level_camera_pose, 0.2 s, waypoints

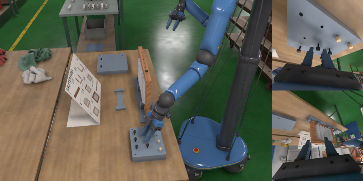R 232 640 1634, -45 68 -58, 79 0 -61, 45. L 31 907 852, -45 87 -22, 44 -1 -90, 30. Base. Camera 982, -1 59 81, 100 2 0
R558660658455568442579500439045 L508727463455587478544499410030 B500500500

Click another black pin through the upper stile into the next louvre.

L508727463455587478544499410000
